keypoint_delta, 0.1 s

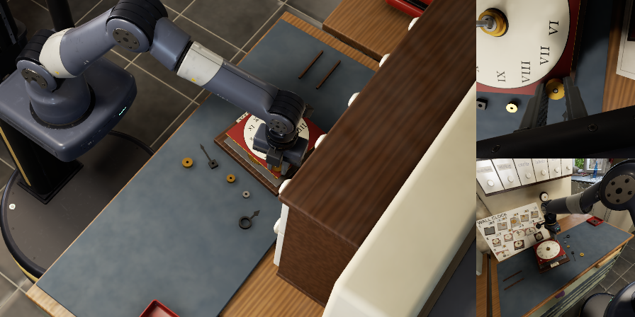R 109 1396 779, 0 100 0, 92 0 -40, 22. Base. Camera 1478, 1 87 50, 100 -1 0

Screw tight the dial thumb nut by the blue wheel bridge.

R500500500516500512483500488 B500500500
